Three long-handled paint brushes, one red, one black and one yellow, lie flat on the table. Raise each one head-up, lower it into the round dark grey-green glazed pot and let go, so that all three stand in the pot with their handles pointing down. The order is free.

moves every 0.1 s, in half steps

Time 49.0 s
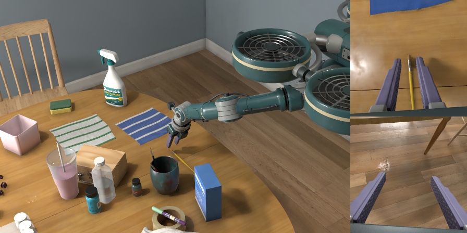C535 R609780673429570496483488598080e697761655 L481805637476590537584500554026e531725581

L500556500
L500540500500500500474
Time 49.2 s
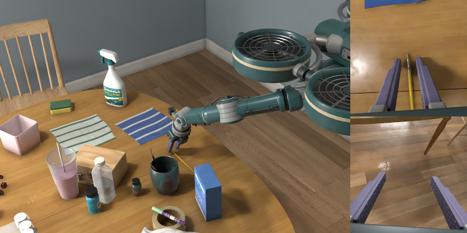C535 R609780673429570496483488598080e697761655 L481810637476590537584500554026e533729583

L500522500
L500510500
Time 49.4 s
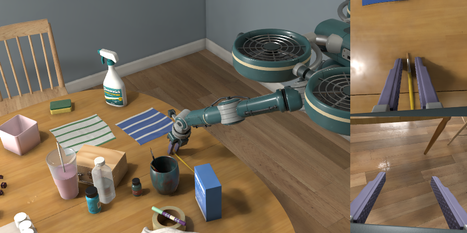C535 R609780673429570496483488598080e697761655 L481812637476590537584500554017e534731585

L500504500
hold
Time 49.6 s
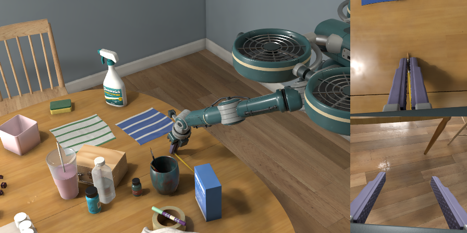C535 R609780673429570496483488598080e697761655 L481812637476590537584500554005e534732585

hold
hold
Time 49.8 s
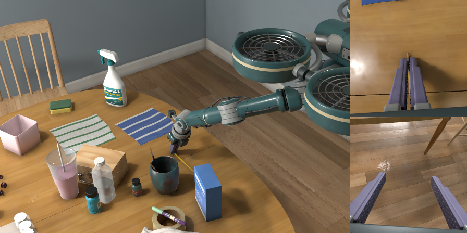C535 R609780673429570496483488598080e697761655 L481812637476590537584500554004e534732585

L500476498
L498446496498498500500
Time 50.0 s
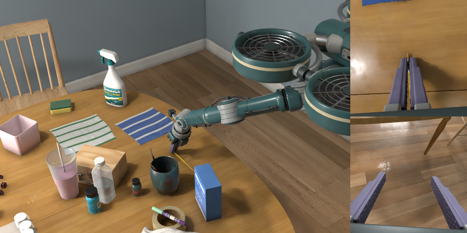C535 R609780673429570496483488598080e697761655 L481810637476590537584500554004e533731585

L494408488496488504500
L489388478492474510500e483412446
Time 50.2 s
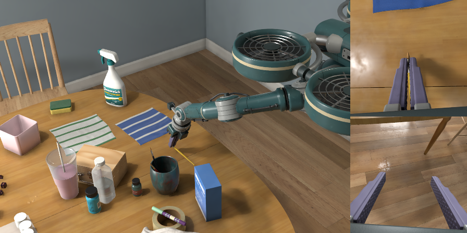C535 R609780673429570496483488598080e697761655 L480801636473590534581503558004e531725580

L487380464488458518500e487418450
L481382452485446524500
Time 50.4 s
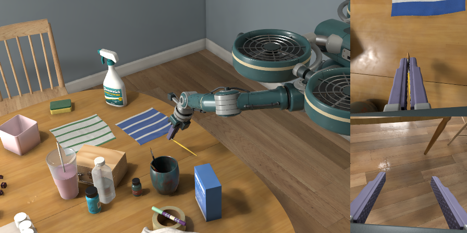C535 R609780673429570496483488598080e697762655 L479789632462589526572510569004e530716575

L475392445485438530500
L472398439487436536500
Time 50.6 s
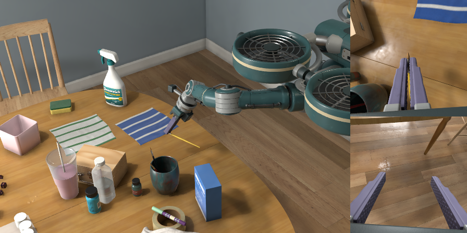C535 R609780673429570496483488598080e697762655 L476779627450585513555520581004e530712572

L470404431491436540500
L472410425493438542500
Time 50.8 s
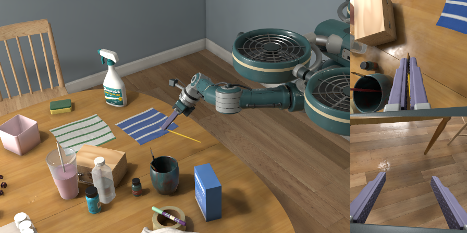C535 R609780673429570496483488598080e697762655 L475772622440580503540526588004e530710571

L470420419493440546500
L472428417495444548500
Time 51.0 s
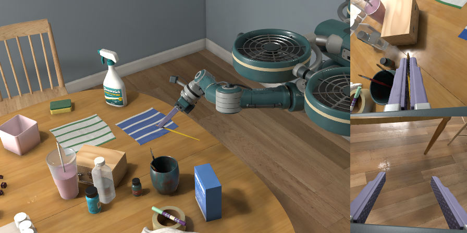C535 R609780673429570496483488598080e697762655 L471763613428568485512533594004e530709570

L472434415497446552500
L474440413499448554500
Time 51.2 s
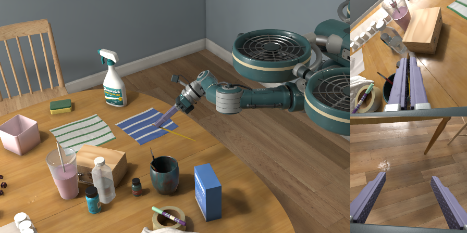C535 R609780673429570496483488598080e697762655 L468756605421555472490533594004e530709569

L476448415499452556500
L478452417499454558500
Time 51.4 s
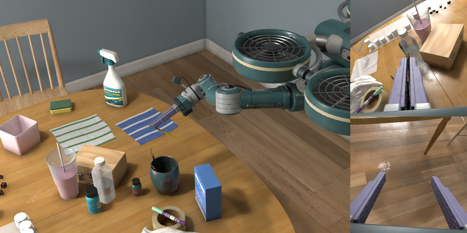C535 R609780673429570496483488598080e697762655 L466751597418540460470529591004e530710570

L480460418500458560500
L480464422502462562500
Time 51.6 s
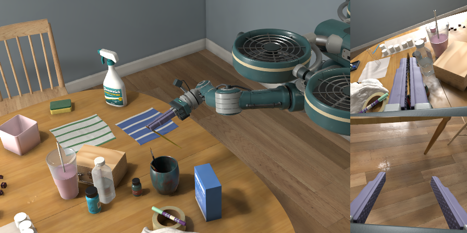C535 R609780673429570496483488598080e697762655 L464748589418524448453521585004e530712571

L484472430502470560500
L486480440499476552500
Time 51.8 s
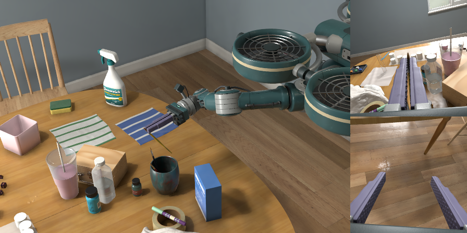C535 R609780673429570496483488598080e697762655 L463745582420508441442510581004e530714572

L489490446499484540500
L489496452501490528500
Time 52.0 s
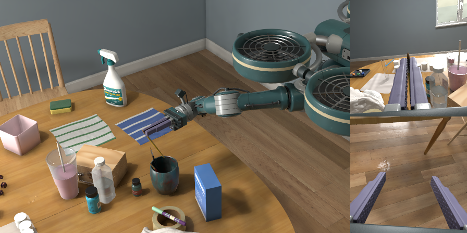C535 R609780673429570496483488598080e697762655 L461744577423497437437503577004e530716574

L493498468500494514500
Le500496502
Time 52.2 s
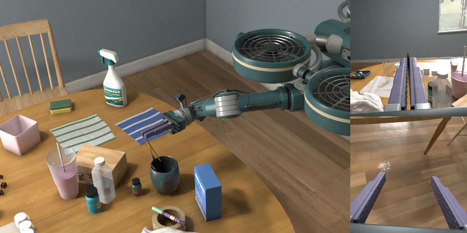C535 R609780673429570496483488598080e697762655 L461744574424494435435500576004e530717573

L500500500500500500500
hold
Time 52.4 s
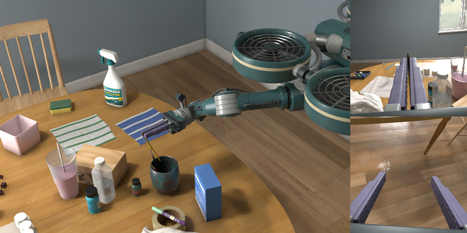C535 R609780673429570496483488598080e697761655 L461744575424494436435500576004e530716574

hold
L504532506498500502500
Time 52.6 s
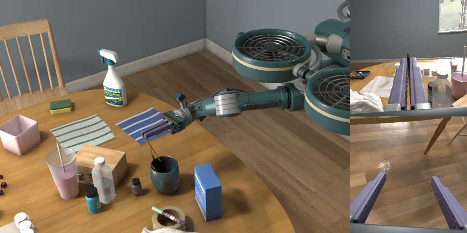C535 R609780673429570496483488598080e697761655 L461744575424494436435500576004e530716573

L508566512496498504500
L512600518
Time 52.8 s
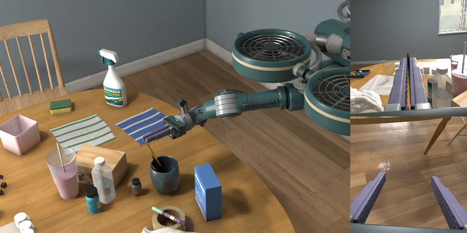C535 R609780673429570496483488598080e697761655 L461749576424492435435500576004e530720577

L516612518
L516610516
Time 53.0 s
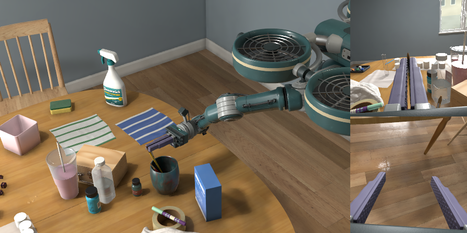C535 R609780673429570496483488598080e697761655 L463762578425491435435500576004e532727584

L518596516
L514572514
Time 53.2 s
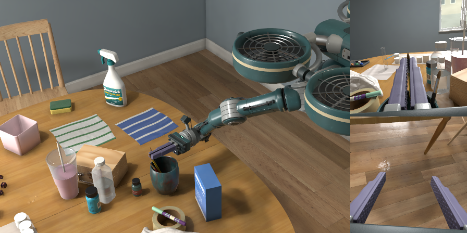C535 R609780673429570496483488598080e697761655 L465771579425491435435500576004e535734589

L512550510
L506526504
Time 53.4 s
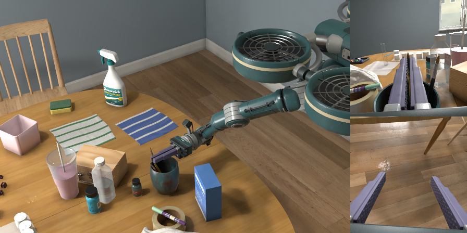C535 R609780673429570496483488598080e697761655 L466775580424492435435500576004e538739592

L502512502500500500512
hold
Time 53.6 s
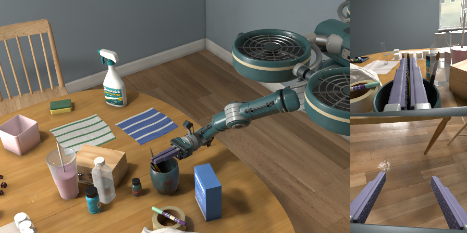C535 R609780673429570496483488598080e697761655 L466776580425491435435500576004e539741593

hold
hold
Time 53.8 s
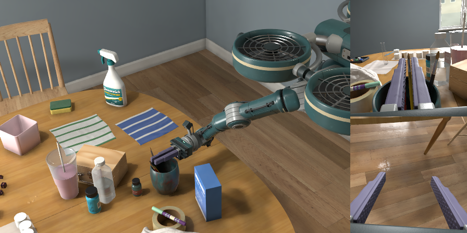C535 R609780673429570496483488598080e697761655 L466776580425492435435500576009e540741593

hold
hold
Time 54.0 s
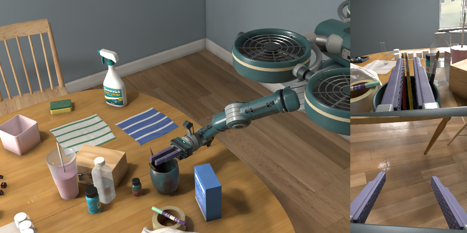C535 R609780673429570496483488598080e697761655 L466776580424492435435500576016e540741593

hold
hold
L516488518502500498500
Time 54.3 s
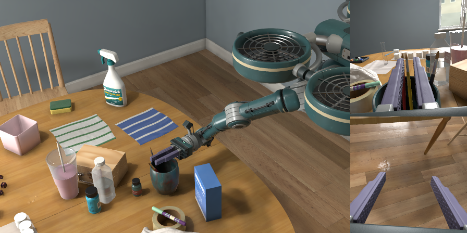C535 R609780673429570496483488598080e697761655 L466776580424492435435500576016e540741593

L531480533508498494500
L537480541524494481500
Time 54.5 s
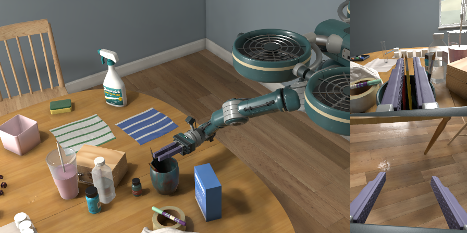C535 R609780673429570496483488598080e697761655 L469774583424494435435500576016e538737592

L533488539541488467524
L529490539551484459500
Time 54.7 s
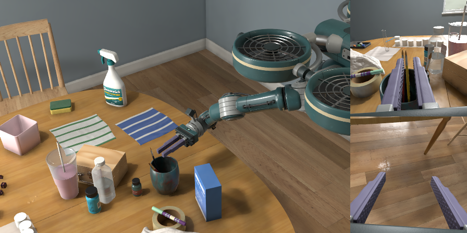C535 R609780673429570496483488598080e697761655 L473773587428515432431497573016e534730590

L527490543553482455500
L527490547553482455500
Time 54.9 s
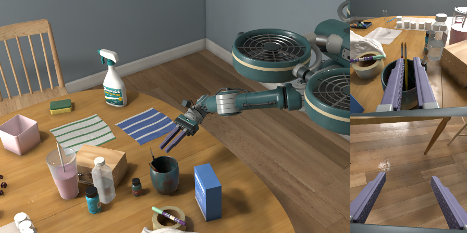C535 R609780673429570496483488598080e697761655 L475772592436537433426495567021e532724587

L525488549553482455500
L523486551551480457500
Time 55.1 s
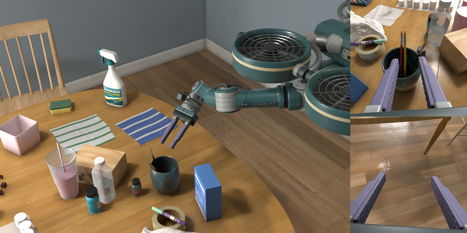C535 R609780673429570496483488598080e697761655 L478771596447557437422495562039e531720586

L523482555549480457500
L519480558541482463500
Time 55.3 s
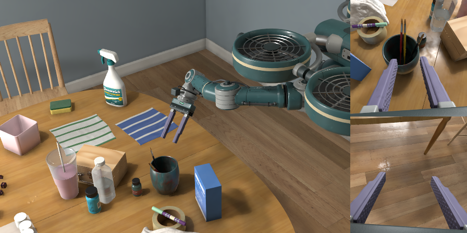C535 R609780673429570496483488598080e697761655 L480769602460573444417497556040e531717587

L515480554531486471500
L509486534518492486500
